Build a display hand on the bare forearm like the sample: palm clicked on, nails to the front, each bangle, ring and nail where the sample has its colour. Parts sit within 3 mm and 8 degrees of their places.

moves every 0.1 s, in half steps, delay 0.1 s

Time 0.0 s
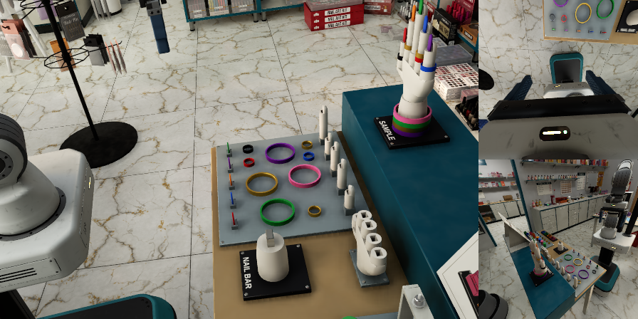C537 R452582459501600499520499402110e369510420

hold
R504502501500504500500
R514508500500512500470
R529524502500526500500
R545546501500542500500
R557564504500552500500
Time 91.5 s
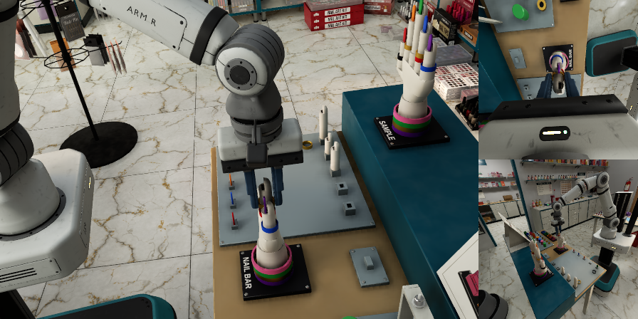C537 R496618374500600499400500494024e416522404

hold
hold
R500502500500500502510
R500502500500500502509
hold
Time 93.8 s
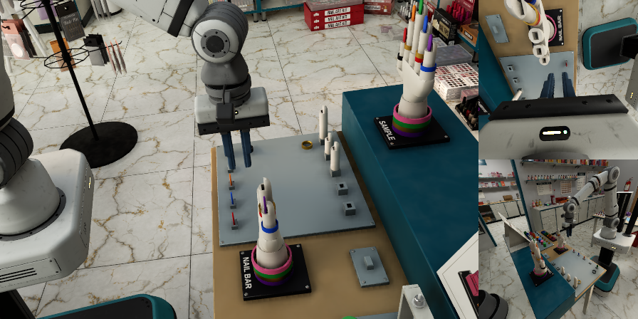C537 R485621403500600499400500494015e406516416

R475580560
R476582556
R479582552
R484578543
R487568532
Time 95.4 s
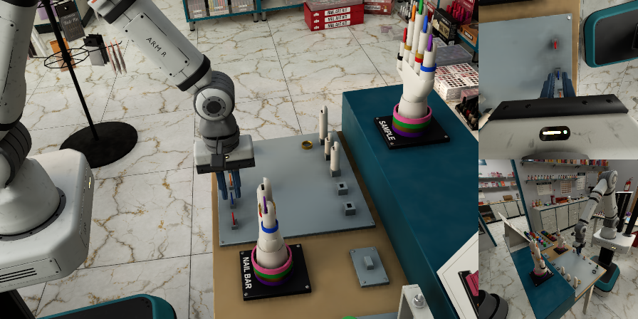C537 R478654422500600500400500494010e420523421

hold
R500500500500502502500
hold
R500500500500500500500
hold
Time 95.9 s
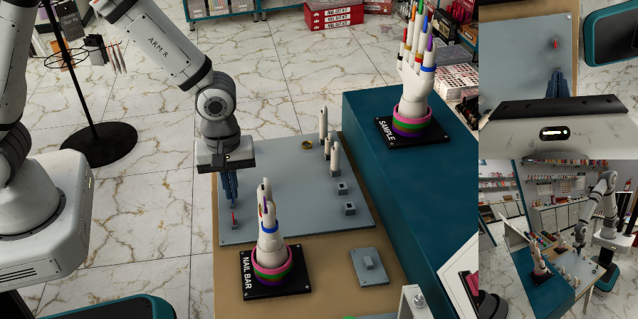C537 R478654422500600500400500494001e420523421

hold
R500486500
R500472498
R504456485
R512444470
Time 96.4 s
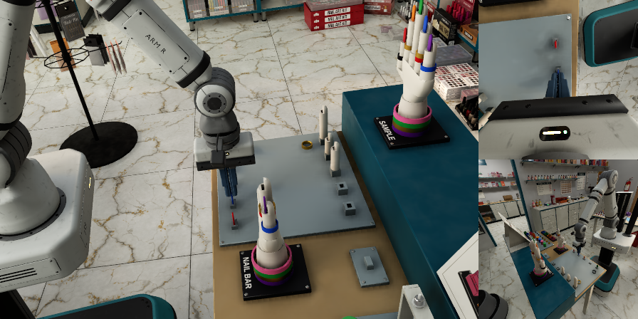C537 R478650421500600500400500494001e416521421

R518432455
R522424444
R523422438
R523422438
R525422436
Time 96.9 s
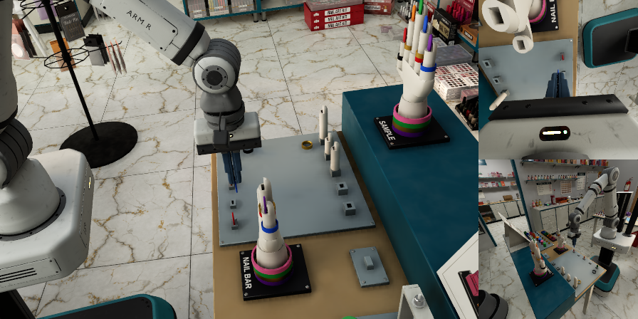C537 R483631408500600500400500494001e408517416

R525424436
R525426434500500500500
R527426433
R526428431
R526432431
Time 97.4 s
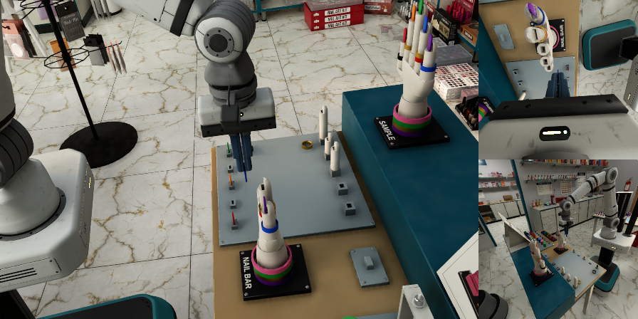C537 R489610390500600500400500494001e407517411

R525440436
R522450442
R516472457
R508492475500500500500
R504500489
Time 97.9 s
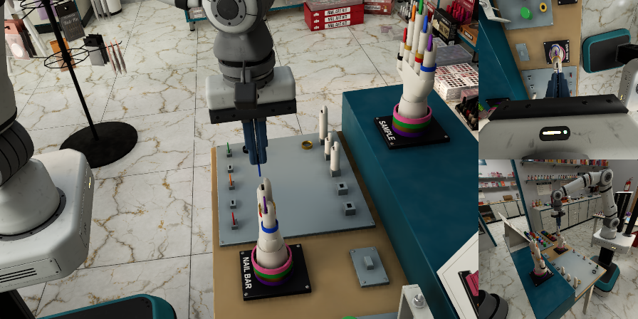C537 R495598375500600500400500494001e410519406

hold
hold
hold
hold
R500506500
R498514500
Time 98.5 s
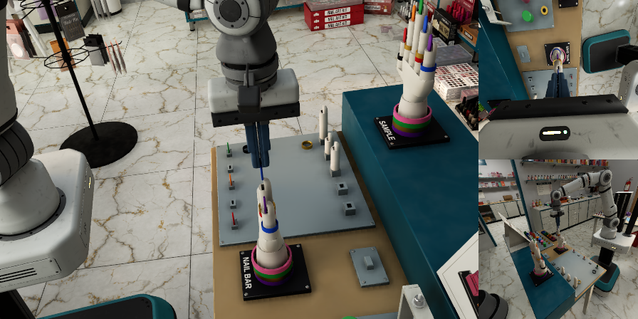C537 R495598374500600500400500494001e411519406

R498518500
R500518500
R502516500
R500514500
R498514500
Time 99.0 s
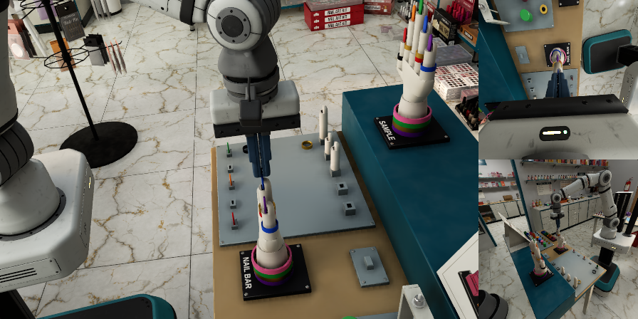C537 R495603374500600500400500494001e411520405

R500512500
R500508500
hold
hold
hold
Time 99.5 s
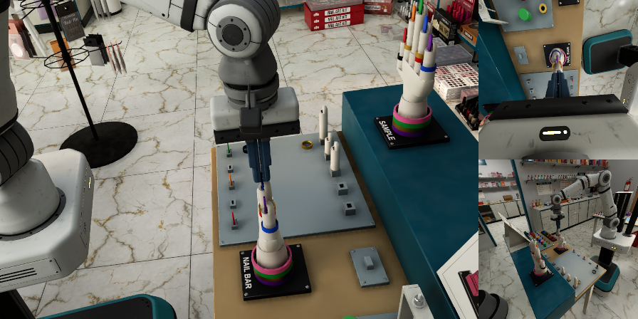C537 R495604374500600500400500494001e412520405

hold
R500500500500500500512
hold
hold
hold
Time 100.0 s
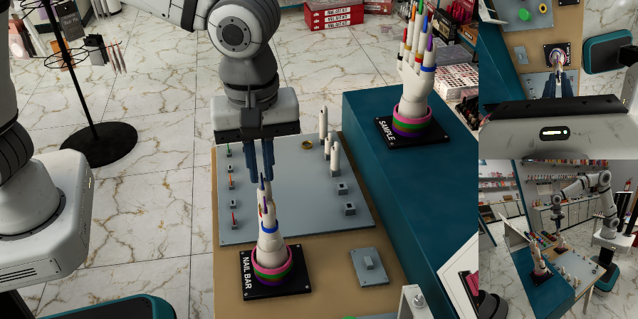C537 R495604374500600500400500494013e412520405

hold
hold
R503486504
R506476513500500500519
R518476540
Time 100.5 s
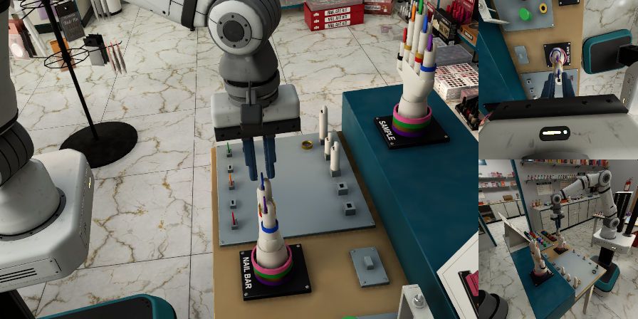C537 R496602375500600500400500494013e411520406

R530486566
R539502583
R541516589
R542528591
R542534591
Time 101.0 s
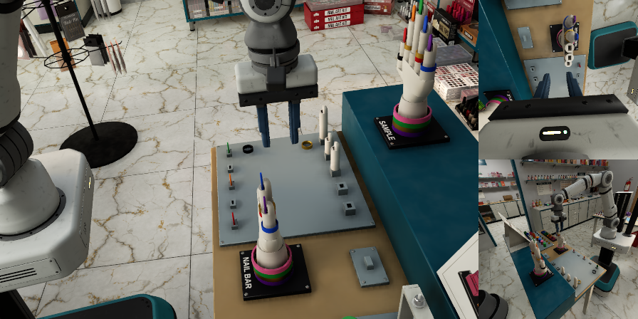C537 R506603397500600500400500494032e418522412

R539538589
R539540587
R539542585
R539546585
R539548583
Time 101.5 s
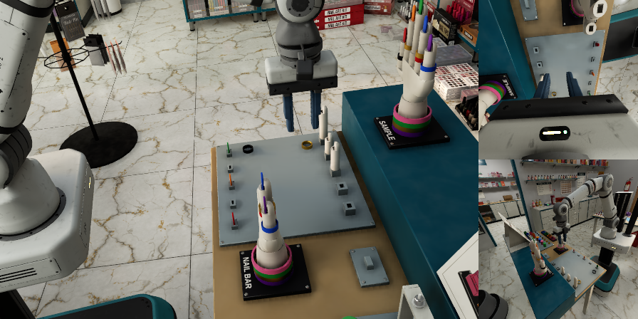C537 R517615420500600500400500494032e428528421

R536550582
R536552582
R536554580
R536558578
R533562574500500500500
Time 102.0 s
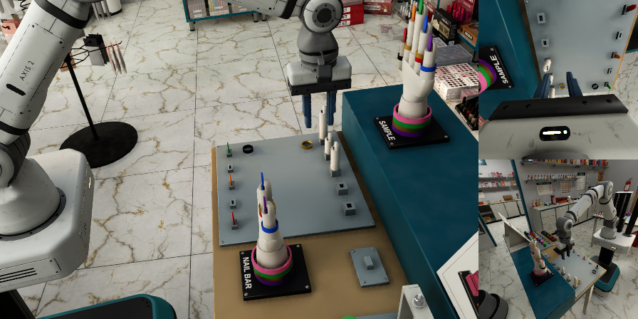C537 R527629442500600500400500494032e441539431

R531568570
R527570561
R518570538500500498500
R506566515
R500550502
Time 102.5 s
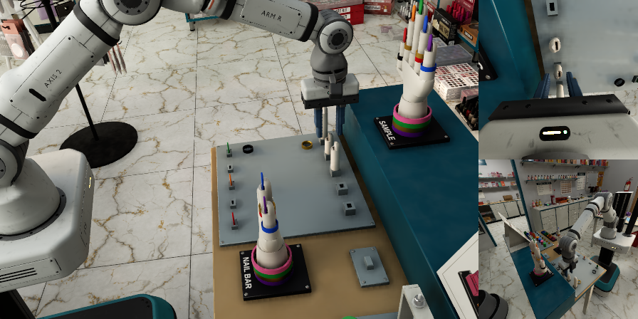C537 R533648455500600499400500494032e450552438

R500532500
R500514500
hold
R500498500
hold
hold
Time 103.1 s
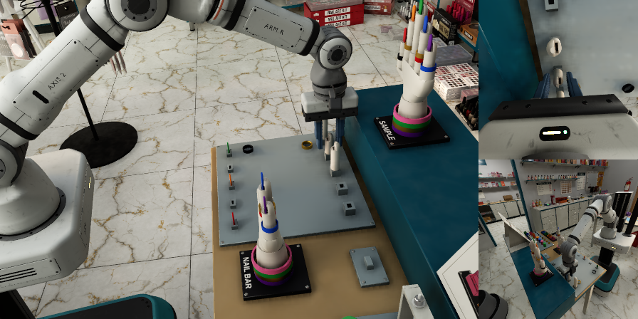C537 R533652455500600499400500494032e451553438

R500500498500500500480
R499502496
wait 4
R500498500500500500494
hold
hold
R500500500
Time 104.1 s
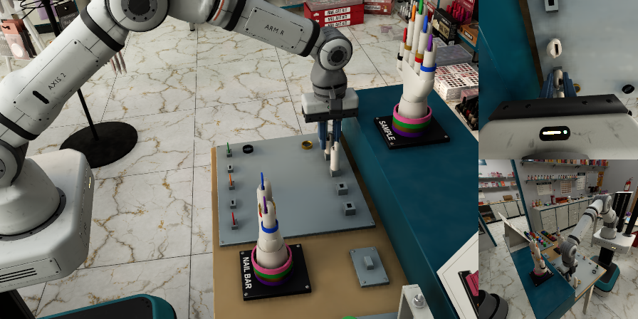C537 R533652455500600499400500494018e451554438

R500490500
R500474500
R497456496
R492442487
R479436467
R463436441
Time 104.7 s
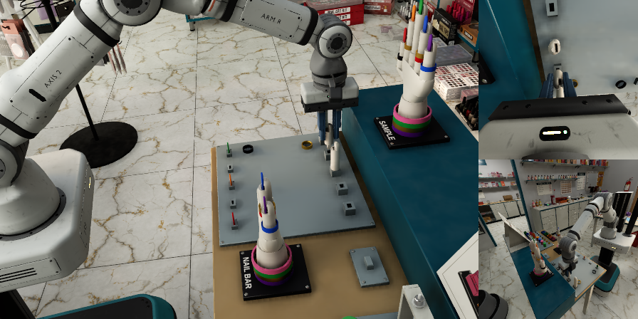C537 R532642453500600499400500494018e447547436

R452442422
R447450415
R445458413
R445462413
R444466411
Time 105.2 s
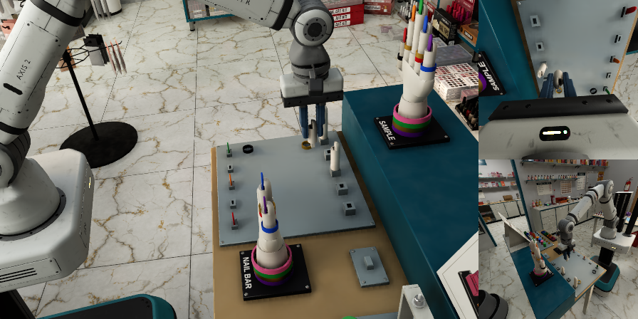C537 R518629431501600500400501494018e432531424

R444470409
R442472409
R442476409
R444482411
R449490417
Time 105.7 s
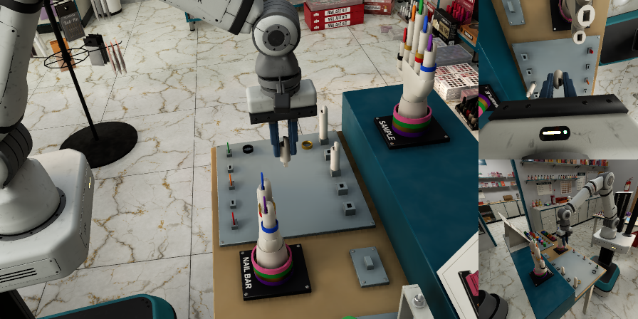C537 R503621407500600500400500494018e418522415

R458498433
R473506457
R487510480
hold
hold
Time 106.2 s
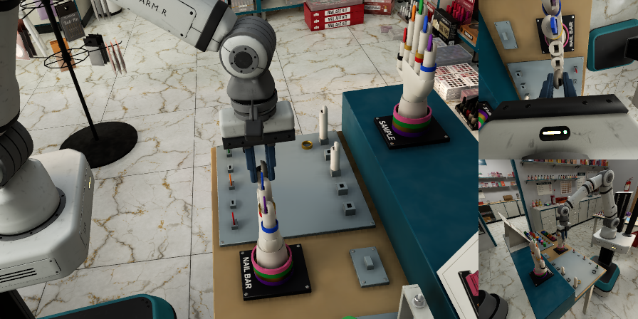C537 R495622395500600499400500494018e414520412

hold
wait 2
R500502500
R500504500
R500508500
R500512500
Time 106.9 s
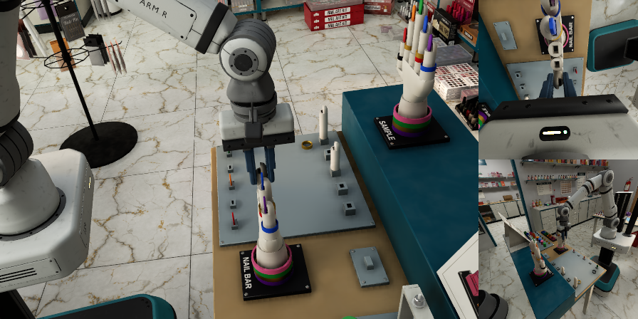C537 R495623395500600499400500494018e415521412

R500516500
R500516500
R500514500
R500510500
R500506500
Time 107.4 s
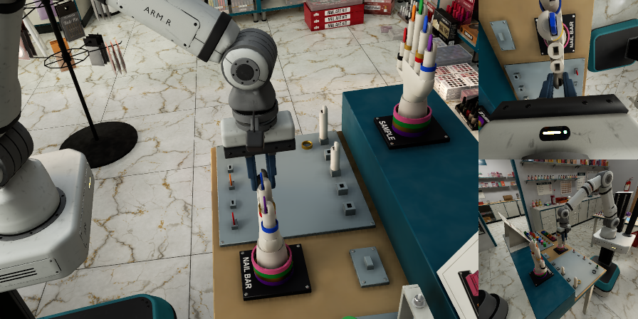C537 R495626395500600499400500494018e417521411

hold
hold
hold
hold
hold
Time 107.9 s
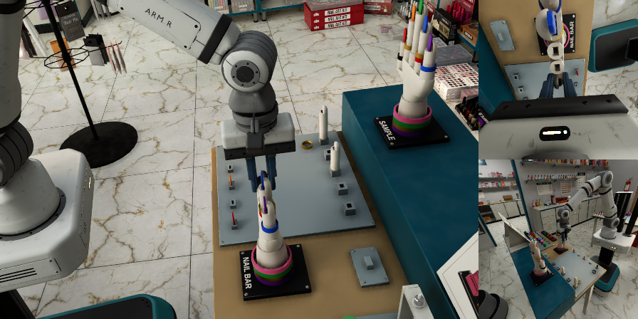C537 R495627395500600499400500494018e417521411

R500502498500500500511
hold
hold
hold
hold
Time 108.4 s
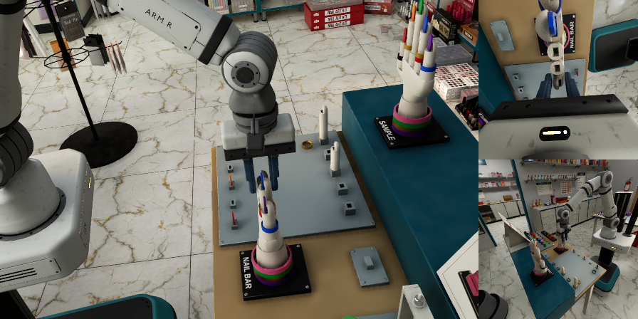C537 R495627394500600499400500494029e417522411

hold
R500482502
R499464504500500500507
R497450521
R494448541
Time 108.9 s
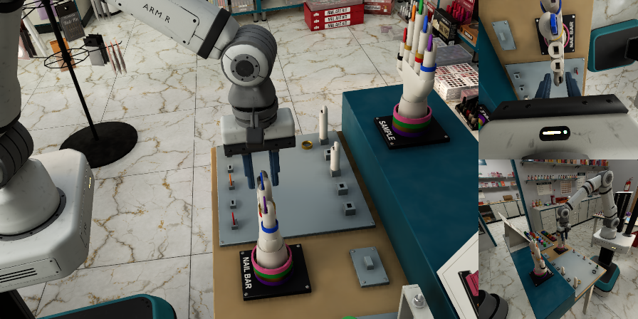C537 R494622395500600499400500494036e414520412

R492466570
R489494593
R489520603
R489534601
R488542599
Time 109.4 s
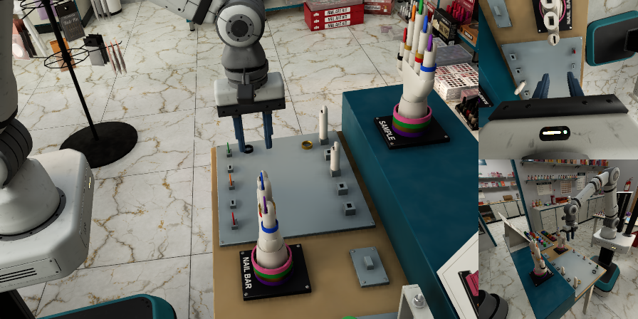C537 R492619417500600499400500494036e410518421

R488548597
R488554595
R489556591
R489558589
R489560589
